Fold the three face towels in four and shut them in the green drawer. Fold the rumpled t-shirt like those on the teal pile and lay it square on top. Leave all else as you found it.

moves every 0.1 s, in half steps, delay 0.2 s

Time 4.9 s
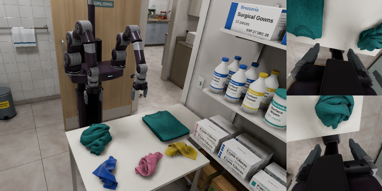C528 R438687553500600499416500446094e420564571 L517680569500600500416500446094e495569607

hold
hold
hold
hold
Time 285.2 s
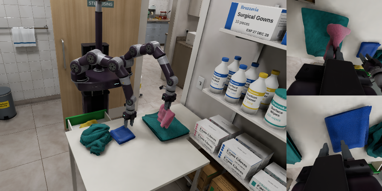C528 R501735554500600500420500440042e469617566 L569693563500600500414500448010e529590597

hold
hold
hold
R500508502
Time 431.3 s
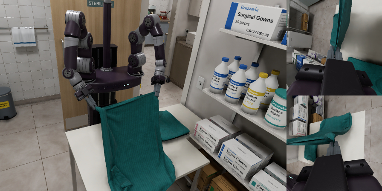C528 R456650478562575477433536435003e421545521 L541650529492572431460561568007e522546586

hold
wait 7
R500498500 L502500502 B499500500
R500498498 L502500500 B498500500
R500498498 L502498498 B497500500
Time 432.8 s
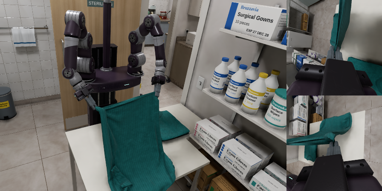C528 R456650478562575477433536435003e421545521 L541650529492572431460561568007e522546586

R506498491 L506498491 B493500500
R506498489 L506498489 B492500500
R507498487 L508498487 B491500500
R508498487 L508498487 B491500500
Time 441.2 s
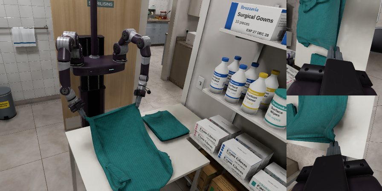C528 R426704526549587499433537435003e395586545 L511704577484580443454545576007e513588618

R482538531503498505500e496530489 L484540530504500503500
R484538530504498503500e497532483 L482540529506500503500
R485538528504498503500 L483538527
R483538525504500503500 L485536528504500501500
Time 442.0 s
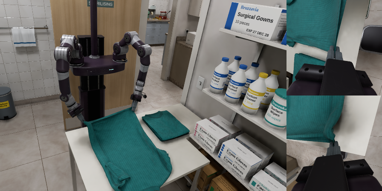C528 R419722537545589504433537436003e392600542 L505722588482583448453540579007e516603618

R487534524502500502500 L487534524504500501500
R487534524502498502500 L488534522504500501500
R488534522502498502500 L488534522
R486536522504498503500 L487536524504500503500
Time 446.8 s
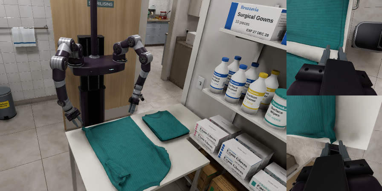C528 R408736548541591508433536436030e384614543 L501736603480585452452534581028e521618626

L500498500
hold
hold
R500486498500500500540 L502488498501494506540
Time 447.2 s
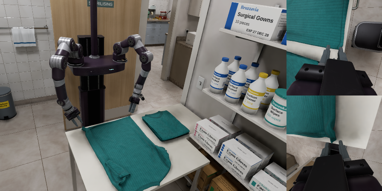C528 R408736548541591509433537436030e384614543 L501736603480585452452534581028e521618626

R503474494498500502540 L507474495504488511540
R506462489498502502540 L511462494508482514540
R507454487498502502524 L514456492509476518526
R507450487 L516452491508474520500
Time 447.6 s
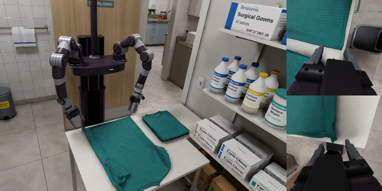C528 R409731546540591507432535436085e385609543 L503731602478586453444528578089e523613626

R506452489498500502500 L516452493508474520500
R507452487497502504500 L516452493508474520500
R507452487 L516452493508474520500
R507450487498502502500 L514452490508476520500
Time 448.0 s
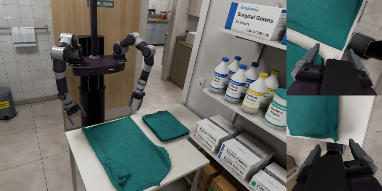C528 R410721543538592505431533436094e387598545 L506721600475585454426513566094e525603625

R507450487 L514450488508476522500
R507452485498500502500 L514450488508474522500
R507450485497500504500 L514450488508474520500
R509450483 L513450486508474520500
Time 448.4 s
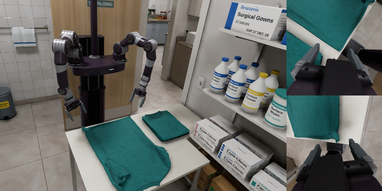C528 R412711540537593503430531436094e389590546 L509711598471584455415499553094e526595625

R510450481498502502500 L513448484508474520500
R510450481 L514448480508474520500
R512448480498502502500 L512448478509474518500
R517448477498502502500 L513448474510472512500
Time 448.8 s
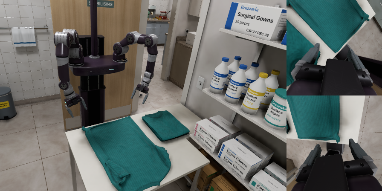C528 R414699535535594501428528436094e392577549 L513699594467583454407481532094e526582625

R519446473496502501500 L512446468513470507500
R524446470496502501500 L511446461514470503500
R528446469496502501500 L510444455514470501500
R533446467496504501500 L509444451514470503500
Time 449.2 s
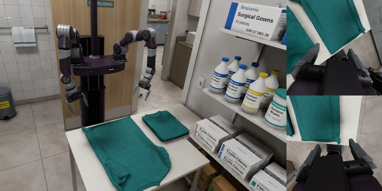C528 R419687529534594498427525437094e395568553 L516688587473585456404473508094e519571623

R535444466496504499500 L507444450514470503500
R537444466496502499500 L507442450514470503500
R535446466496502501500 L507444452514470503500
R525456474496502501500 L505456462510476502500
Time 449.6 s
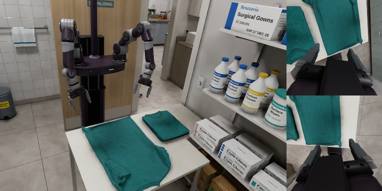C528 R427675521533594494425522438094e399560558 L518675576481590460405473484094e508561621

R515470485 L505470474506482501500
R507484493498502500500 L502484490
L500494498
L500498502500500500500
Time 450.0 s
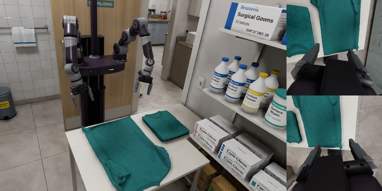C528 R431669517532594492424521438094e400558560 L519669569486592463408473470094e503557620

hold
R500498502
R500500502 L498500502
R500506502e501508496 L498508502e500510498
R500520502e501520496 L500520502e500522498
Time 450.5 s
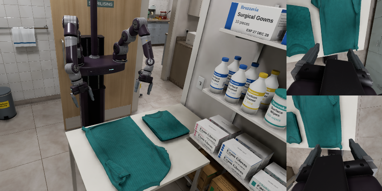C528 R431668517532594491424521439094e401557561 L519668569486592463409473469094e503557620

R500534502e501534496 L500532502e502534498
R500544502e501544494 L499544504e505544495
R498546502e501544494 L499546504e505544495
R497540504e501542496 L498540502e503542496
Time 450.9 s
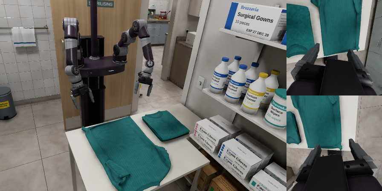C528 R431673517532594491424521439094e401562560 L519673569486592463409473469094e503562620

R499532504e500536500 L498534502e500538500
R499532504e500538500 L497534504e500538500
R500536502e500540498 L499536504e500540500
R500538502e500542498 L500536502e500540500
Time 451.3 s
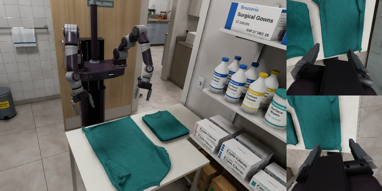C528 R431683517532594491424521439094e401572560 L519683569485592463409473469094e504572619

R500538502e500540498 L500536502e500540498
R498536502e500540498 L500536502e500540498
R498534502e500538500 L500536502e500538500
R500532502e500538502 L498532502e500538500
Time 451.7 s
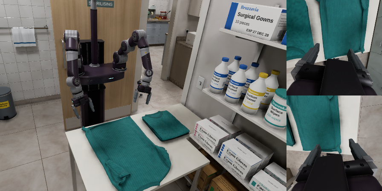C528 R431691517532594491424521438094e401579559 L519691569485592463409473469094e504579619

R500526502e499534506 L498526502e495532503
Le497520504
hold
L500498502
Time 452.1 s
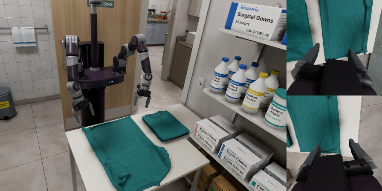C528 R431698517532594491424521438094e401587561 L519699569485592463409473469094e503587620

hold
hold
hold
B504500500
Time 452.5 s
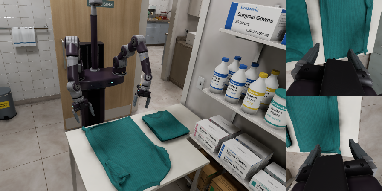C528 R431698517532594491424521438094e401587561 L519698569485592463409473469094e503587620

B513500500
B525500500
B535500500
B543500500
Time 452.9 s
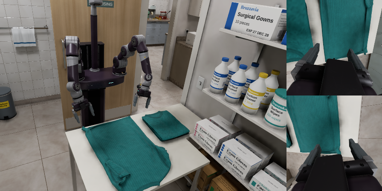C528 R432698516533594491424520438094e402587558 L520698568486592463409473470094e504587618

B551500500
B556500500
B558500500
B559500500
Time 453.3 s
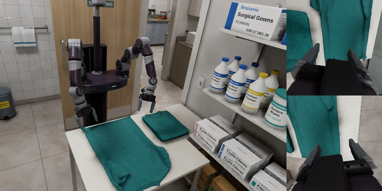C528 R443698497532594491424521438094e414587538 L531698549486592463409473469094e517587597

B557500500
B553500500
B547500500
B540500500
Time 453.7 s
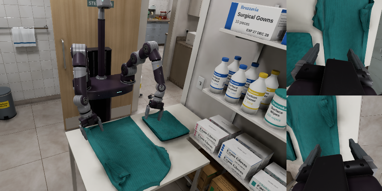C528 R455698477532594491424521439094e424587521 L543699530485592463409473469094e526587580

B531500500
B520500500
B509500500
hold
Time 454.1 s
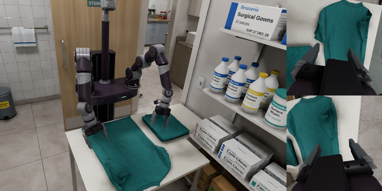C528 R464698461532594492424521439094e434587505 L553699513485592463409473469094e536587564

hold
hold
hold
hold
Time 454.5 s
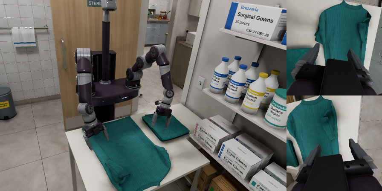C528 R464698461532594491424520438094e435587504 L553698514486592463409473469094e537587563

hold
hold
hold
hold
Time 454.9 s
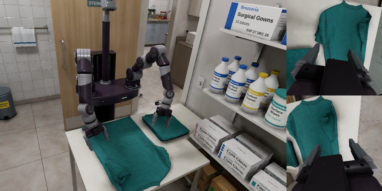C528 R465698460532594491424521438094e435587504 L553699512485592463409473469094e537587563

hold
L500500498
L505498493496500497500
L513498486493500495500
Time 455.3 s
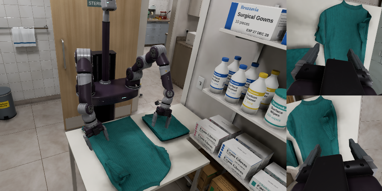C528 R465698460532594491424521439094e435587504 L553698513485592463409473469094e537587563

L521498477489498492500
L528500469486496487500
L537502464485496483500
L545502464485496481500
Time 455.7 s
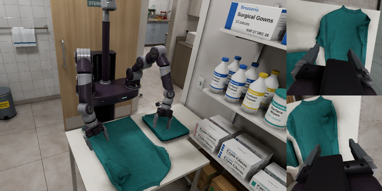C528 R465698460532594491424521438094e435587504 L556698509489590459408475470094e537588563

L553504465488494477500
L560506471491492474500
L561510481495490473500
L561514491499490473500
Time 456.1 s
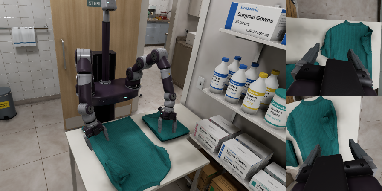C528 R465698460532594491424521439094e435587504 L567700500505586449406487469094e539593559

L555520500504490476500
L547526511510490479500
L537532519515490485500e500534492
Re500500498 L524538525518492491500e502532490
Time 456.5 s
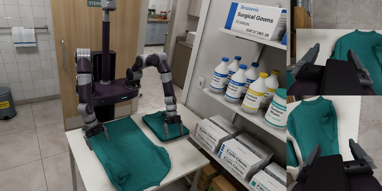C528 R465698460532594491424521439094e435587504 L580704498524584451408504462094e540601558

L507542528519496497500e501534492
Re500504500 L493542525518498503500e496536499
Re500502498 L481542523515500507500e494536501
Re501500496 L470538517510504512500e496534501
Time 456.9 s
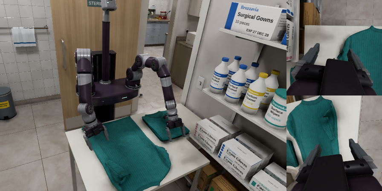C528 R465698460532594491424521439094e435587504 L584713503531588463410514459094e540607557

Re501502494 L467536512508506514500e496530501
Re503500496 L465530504505508515500e496528501
L465524500501508514500
L470516498498506512500
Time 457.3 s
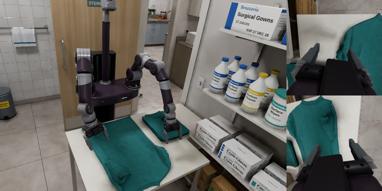C528 R465698460532594491424521438094e435587504 L579721506523592469408511462094e539612557

L474512497498504510500
L480508496497504507500
L488504498497504504500
hold
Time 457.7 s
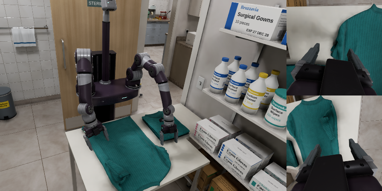C528 R465698460532594491424521439094e435587504 L572726505512594469406501467094e538617558

hold
R507510497500500498460
R516524493501500494460
R525536488500500490460
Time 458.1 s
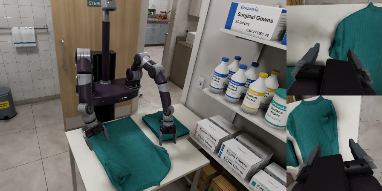C528 R465698460533594491424521439094e435588503 L571726505511594468405500468094e538618558

R529544485500500488478
R532550484500500488500
R533550486501500486500
R533548486501500486500
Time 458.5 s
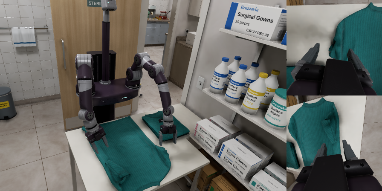C528 R470706457538592492425526439054e437594498 L571726505511594468405500468094e538618558

R531546486499500486500
R531546486499502486500
R531544487501502486500
R530540491500500488500
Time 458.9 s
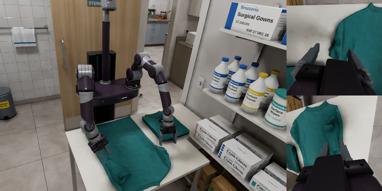C528 R477717454547588493428533439036e439606490 L571726505511594468405500468094e538618558

R528536493500500488500
R527532497500502488500
R524530501502502488500
R524530501502502488500
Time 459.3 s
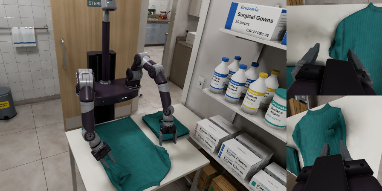C528 R484726451555583494432540439036e442617486 L571726505511594468405500468094e538618558

R522526500502502490500
R518520501501502492500
R512512500501500494500
R506506501501500496500
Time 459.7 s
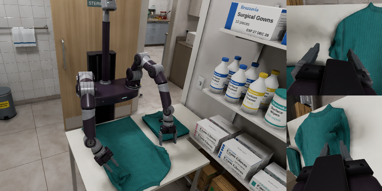C528 R490734451562579495434547441036e444627483 L571726505511594468405500468094e538618558

hold
hold
hold
R502502502497500506500
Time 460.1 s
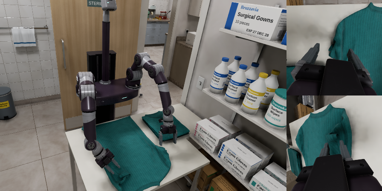C528 R491735450563577495435549442036e444629483 L571726505511594468405500468094e538618558

R504506501495498513500
R506508501494498519500
R506510501492498523500
R508512501491498527500
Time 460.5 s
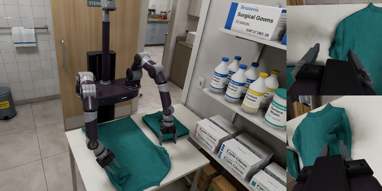C528 R492737450557582493432542440036e447628484 L571726505511594468405500468094e538618558

R508512501491498527500
R506512501491498527500
R504510501491498525500
R504508501494498519500
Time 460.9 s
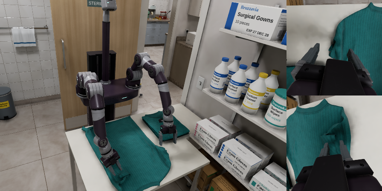C528 R494740450540591489427524436036e455627487 L571726505511594468405500468094e538618558

R504504501495500513500
R500502502497500507500
hold
R498498502
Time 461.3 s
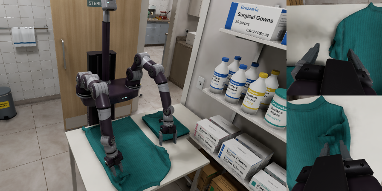C528 R495741450530594485425514435036e459627489 L571726505511594468405500468094e538618558

hold
hold
hold
R499502504
R499506504
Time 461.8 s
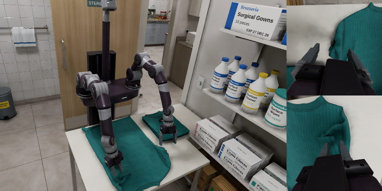C528 R495741450530594485425513435036e459627489 L571726505511594468405500468094e538618558

R498510502
R498510502
R499508504
R499508504
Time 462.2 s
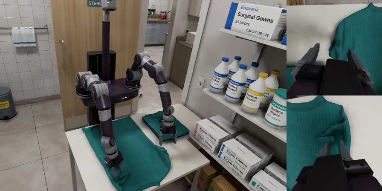C528 R495743450530594485425513435036e459628489 L571726505511594468405500468094e538618558

R499510504
R498510502
R498508502
R500508502500500500500
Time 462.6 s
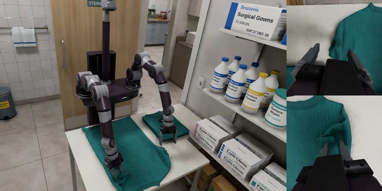C528 R495746450530594485425513435036e460631488 L571726505511594468405500468094e538618558

R500508502
R499508504
R498498502
hold
